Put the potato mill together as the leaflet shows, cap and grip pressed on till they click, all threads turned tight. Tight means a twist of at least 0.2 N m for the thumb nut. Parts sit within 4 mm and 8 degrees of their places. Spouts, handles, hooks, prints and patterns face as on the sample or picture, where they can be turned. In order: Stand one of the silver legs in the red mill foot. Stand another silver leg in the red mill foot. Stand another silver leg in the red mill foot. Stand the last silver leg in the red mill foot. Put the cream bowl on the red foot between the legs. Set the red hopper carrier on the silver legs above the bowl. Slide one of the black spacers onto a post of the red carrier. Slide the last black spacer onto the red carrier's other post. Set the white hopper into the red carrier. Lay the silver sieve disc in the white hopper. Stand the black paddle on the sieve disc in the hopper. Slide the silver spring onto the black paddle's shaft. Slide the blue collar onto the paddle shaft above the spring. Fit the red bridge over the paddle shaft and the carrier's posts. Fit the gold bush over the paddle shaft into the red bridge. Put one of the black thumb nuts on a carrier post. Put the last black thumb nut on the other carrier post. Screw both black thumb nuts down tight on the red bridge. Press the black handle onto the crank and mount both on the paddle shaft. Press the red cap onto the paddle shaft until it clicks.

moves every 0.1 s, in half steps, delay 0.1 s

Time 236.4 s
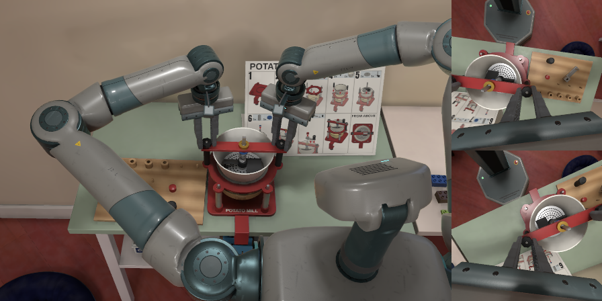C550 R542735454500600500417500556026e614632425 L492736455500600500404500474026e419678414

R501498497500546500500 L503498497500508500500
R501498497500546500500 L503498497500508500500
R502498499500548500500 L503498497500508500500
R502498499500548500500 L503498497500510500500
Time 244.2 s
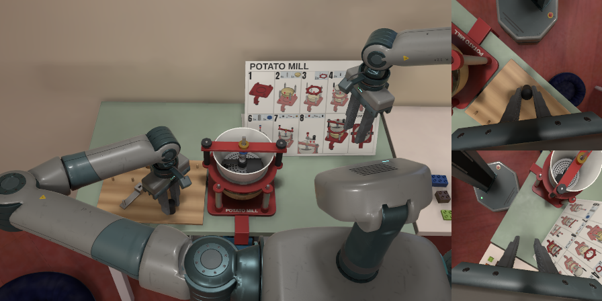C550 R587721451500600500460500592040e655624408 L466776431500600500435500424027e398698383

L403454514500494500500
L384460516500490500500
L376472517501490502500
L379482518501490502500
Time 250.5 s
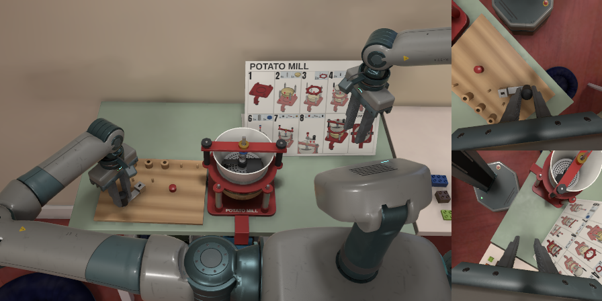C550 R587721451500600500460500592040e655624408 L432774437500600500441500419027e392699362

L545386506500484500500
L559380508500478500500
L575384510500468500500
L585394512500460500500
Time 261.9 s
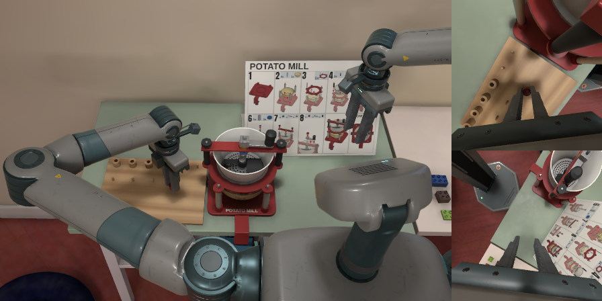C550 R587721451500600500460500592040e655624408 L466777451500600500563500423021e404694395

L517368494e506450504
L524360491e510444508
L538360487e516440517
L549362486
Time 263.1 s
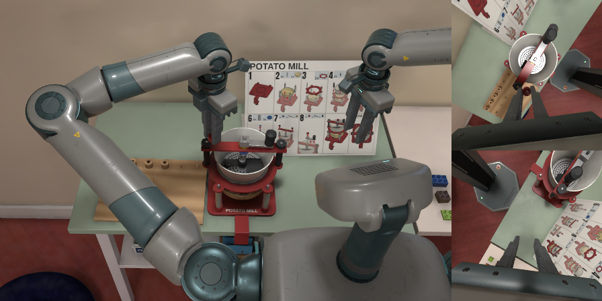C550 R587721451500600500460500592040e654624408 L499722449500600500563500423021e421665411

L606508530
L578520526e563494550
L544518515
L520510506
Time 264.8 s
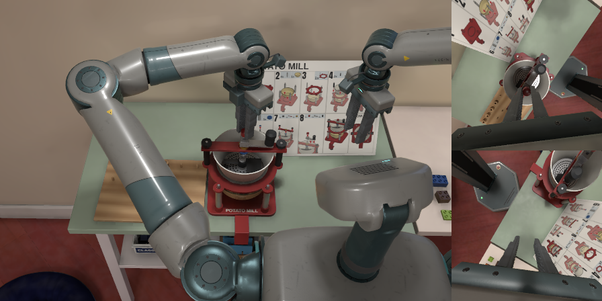C550 R587721451500600500460500592040e655623408 L517724455500600500563500423021e438661425

L500504491
L501506493
L501508497
L501510497
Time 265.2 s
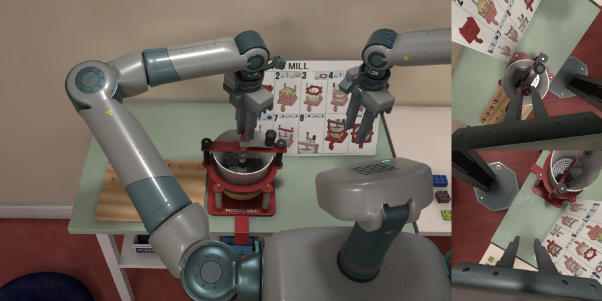C550 R587721451500600500460500592040e655623408 L517725454500600500564500423021e437661425

L501510497
L501508497
L501508497
L501508497
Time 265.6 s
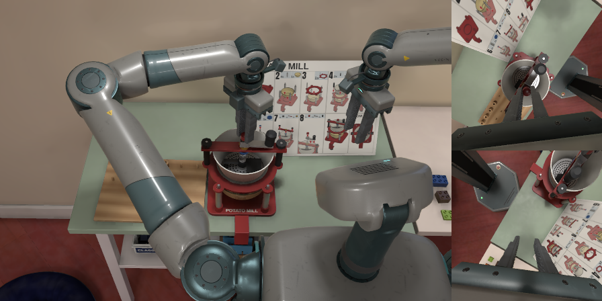C550 R587721451500600500460500592040e655623408 L517727454500600500564500423021e437662425

L501508497
hold
hold
hold
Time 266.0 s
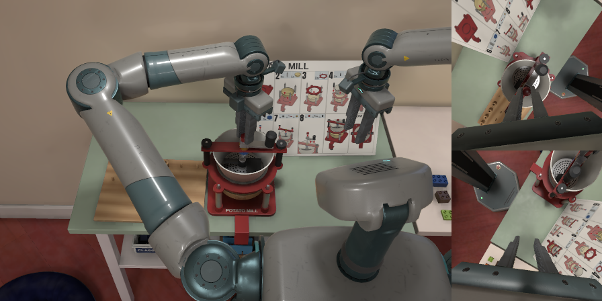C550 R587721451500600500460500592040e655624408 L517728454500600500563500423021e437663425

L501502497
L501506497
L501508497
L501510497
L501514497
L501516497
hold
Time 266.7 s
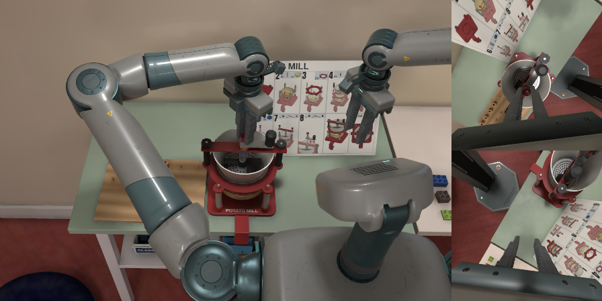C550 R587721451500600500460500592040e655623408 L517728454500600501564500423021e437663425

hold
L501512497
L501508497
L500504496
L500500496
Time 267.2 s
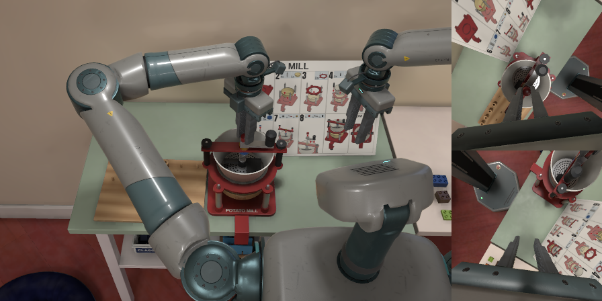C550 R587721451500600500460500592040e654624408 L517728454500600501564500423021e437663425

hold
L500498496
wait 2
L501498497500500500515
hold
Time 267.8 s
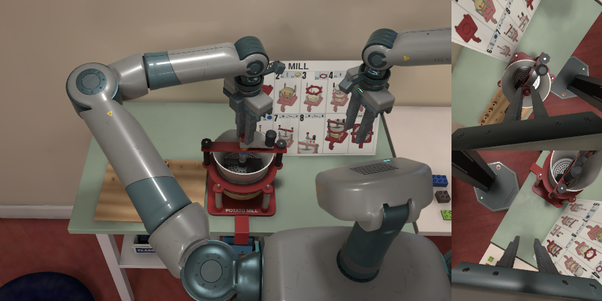C550 R587721451500600500460500592040e655624408 L517728454500600500563500423021e437663425

hold
hold
L501488497
L499472498500498500500
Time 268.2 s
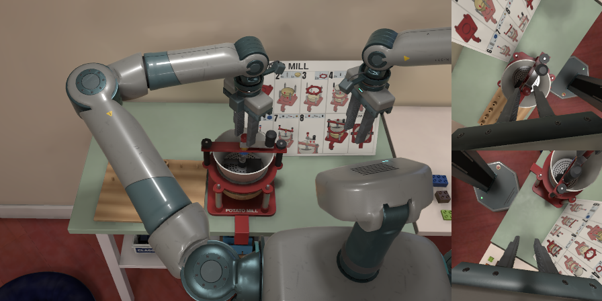C550 R587721451500600500460500592040e655623408 L517728454500600500564500423036e437663425

L489448501500486500505
L472430502500466500500
L458422504500444500528e482460464
L450428505500424500500e477458460
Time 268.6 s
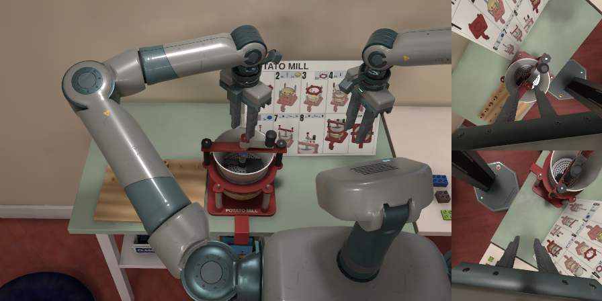C550 R587721451500600500460500592040e655623408 L515720454500600500572500430056e436660423

L448436506500414500504e480462461
L449446508500408500500e479470463
L450454505498410501500e481476467
L451460507500416500500e481480469
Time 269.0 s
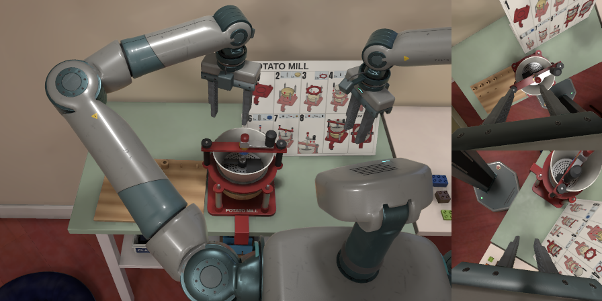C550 R587721451500600500460500592040e655624408 L506709456501600500596500473070e432654416

L454472506500430500500
L460486505501448502500
L472498502501466502500
hold
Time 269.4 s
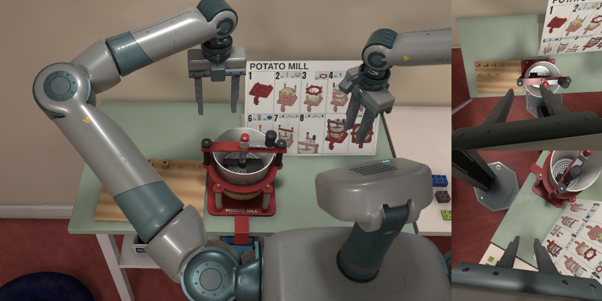C550 R587721451500600500460500592040e655624408 L498706457500600500599500511070e428651411

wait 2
L501498497500500500500
hold
L504498498500502500500
L518502496500514500500
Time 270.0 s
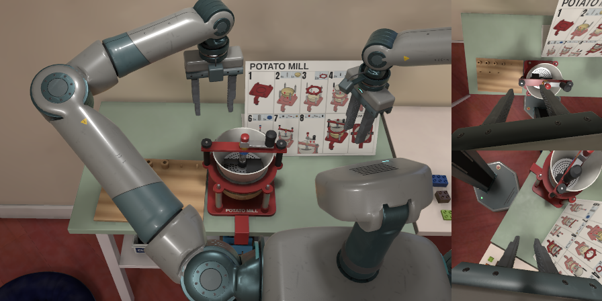C550 R587721451500600500460500592040e655624408 L497706457500600500599500516070e427652410

L535506495500530500494
L552510494500552500500
L562512491500572500488e537504538
L565514492500586500500e541506541
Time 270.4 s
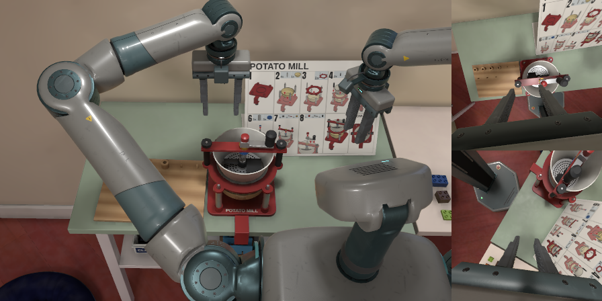C550 R587721451500600500460500592040e655624408 L502707457500600500600500497052e430652413

L564514491500592500492
L562514491500596500500
L560514492500596500500
L560516492500598500500
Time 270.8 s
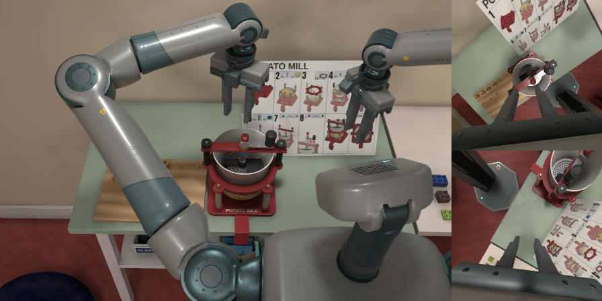C550 R587721451500600500460500592040e655624408 L513710456500600500584500446044e436653419

L560518492500596500500e543520542
L562520491500598500500e545518541
L567522492500596500500
L568528491500590500500
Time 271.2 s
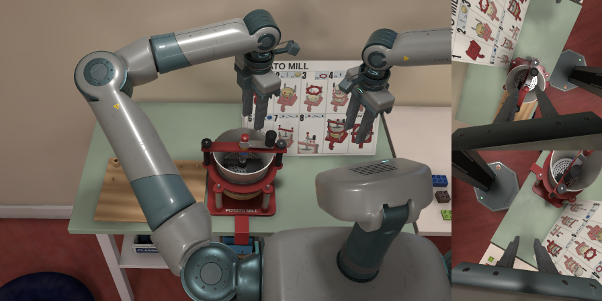C550 R587721451500600500460500592040e654624408 L523713455500600500542500409044e443656426

L567536492500578500500
L551548492500554500500
L531556495499530498500
L514558496
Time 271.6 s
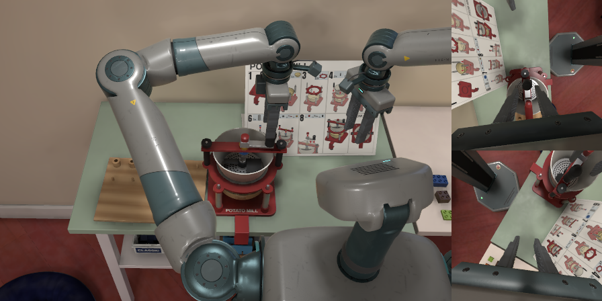C550 R587721451500600500460500592040e654624408 L533720454499600500502500400044e451661433

L503554497e498530510
L501536497502500499500
L501520497
hold
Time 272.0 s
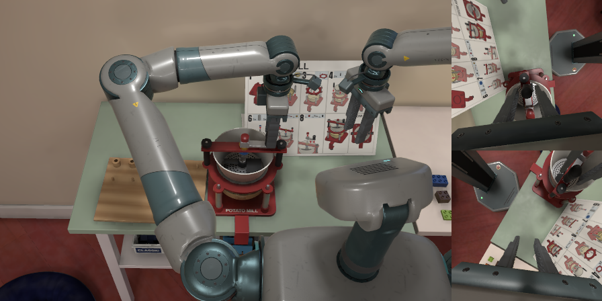C550 R587721451500600500460500592040e655624408 L534728454500600500499500400044e452666435

hold
hold
L499498498500500500492
hold
hold
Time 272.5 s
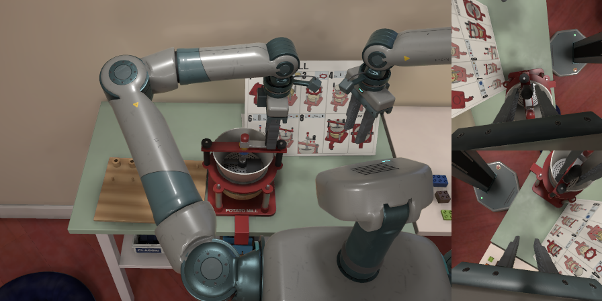C550 R587721451500600500460500592040e655624408 L534729454500600500499500400042e451666435

hold
L502498499500500500481
hold
hold
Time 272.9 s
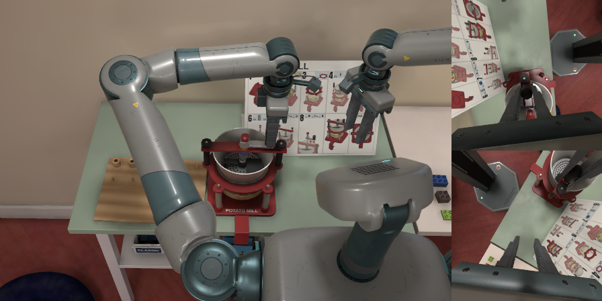C550 R587721451500600500460500592040e655624408 L534729454500600500499500400028e451666435

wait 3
L499498498
hold
L498498501
L500498500500500500517
L500498500
hold
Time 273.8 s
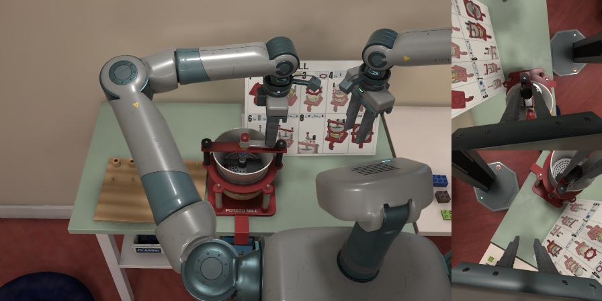C550 R587721451500600500460500592040e655624408 L534729454500600500499500400030e451666435

hold
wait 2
L499478498
L497456497500502500500
L490424493500506500500
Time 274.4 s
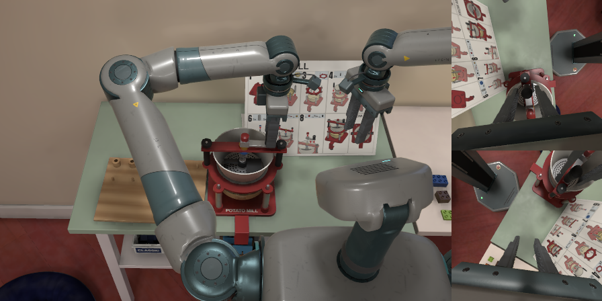C550 R587721451500600500460500592040e655624408 L534727454500600500499500400044e452666435

L481402487500510500503
L462390480500524500500e477454469
L445390472500538500519
L423408462500560500500e444476455
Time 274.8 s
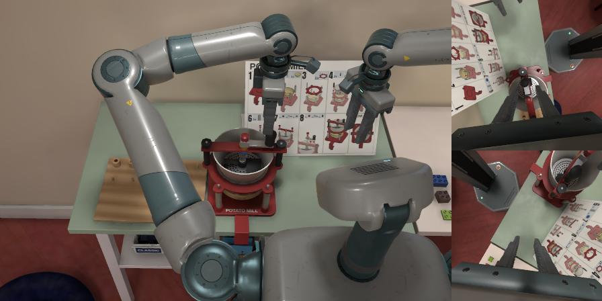C550 R587721451500600500460500592040e655623408 L530712452500600500490500400062e450660432

L409430456500578500503e429480442
L401456453501590502500e422496441
L401476451501594502500e416498433
L400500449501592502500e416520437
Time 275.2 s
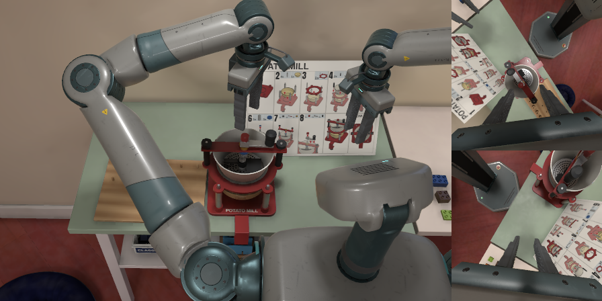C550 R587721451500600500460500592040e655624408 L515700446500600500449500414069e439656423

L401516451500586500500e417536439
L420530460498566501500
L443532471498542501500
L470524483
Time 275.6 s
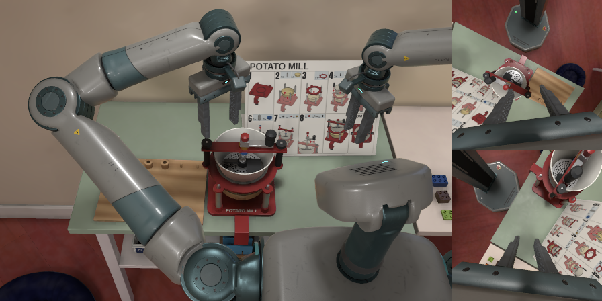C550 R587721451500600500460500592040e655624408 L499703439501600500416501446069e424660412

L487512491
hold
L501500497500502500500
hold
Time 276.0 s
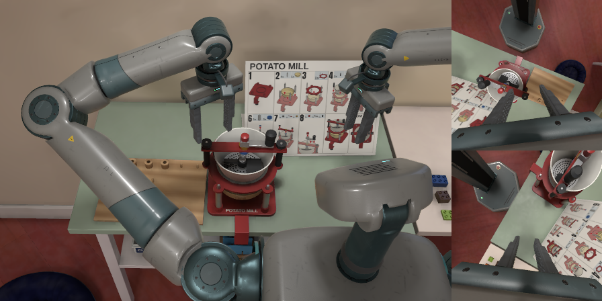C550 R587721451500600500460500592040e655624408 L497706437500600500413500450069e420664410

hold
hold
hold
hold
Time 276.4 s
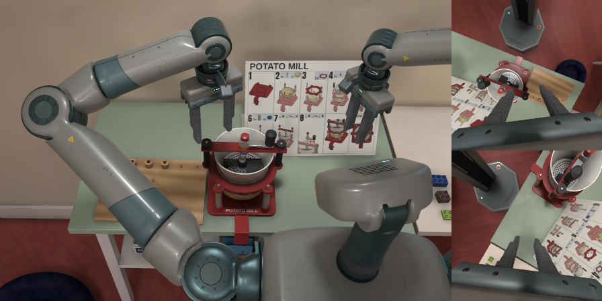C550 R587721451500600500460500592040e655624408 L496706437501600500413500451069e420664410

hold
hold
hold
hold
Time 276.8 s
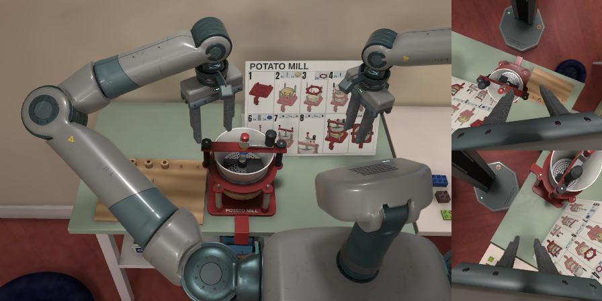C550 R587721451500600500460500592040e655624408 L496706437501600500413500451069e420664410

done
